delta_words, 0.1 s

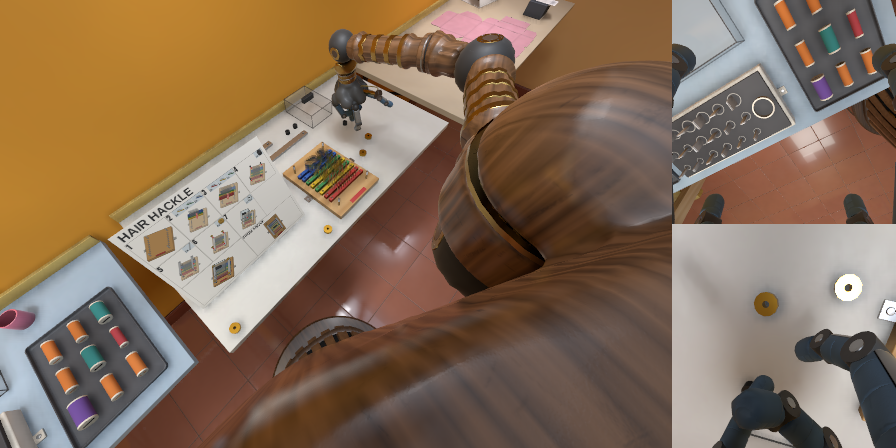R 74 681 832, 19 98 4, -94 19 -28, 103, tips 0 -148 155, 28 0 179, 0 -26 114, -27 0 179. L -725 430 -100, 0 100 0, 44 0 90, 195, tips 0 110 179, 110 0 179, 0 -110 179, -110 0 179. Base. Camera 766, 0 88 48, 100 0 0

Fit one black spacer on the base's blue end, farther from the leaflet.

R left 18 down 8 away 42 tipaway 2 ccw 9 tipright 2 close 1t500498498i500500500m500500500r500500500 L right 0 tipaway 0 B500500500
